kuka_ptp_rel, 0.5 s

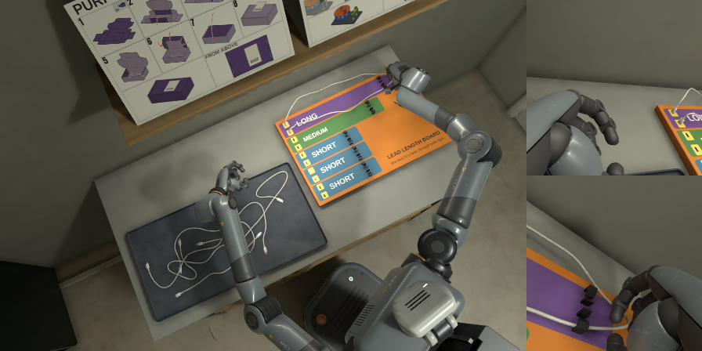R joints 82 100 -121 77 82 -28 47, 498 -740 49, -6 -7 -100, 76 -65 -1, 2, tips 17 34 107, 25 60 108, 6 44 74, -13 40 66. L joints 63 15 -30 58 77 -65 30, 693 -87 117, -41 -65 -64, -90 39 17, 9, tips 17 -29 108, 26 -65 109, 6 -44 75, -13 -40 67. Torso joints 588. Base. Camera 325 154 1508, 22 -19 -96, -78 -62 -5

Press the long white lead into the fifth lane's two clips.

R: PTP_REL {A1 4.67, A2 9.41, A3 8.75, A4 -1.43, A5 29.98, A6 -7.76, A7 -45.56}
R: GRIP(6.5)
L: PTP_REL {A1 0.10, A2 -0.07, A3 0.02, A4 -0.27, A5 0.07, A6 0.01, A7 -0.14}
L: GRIP(9.5)
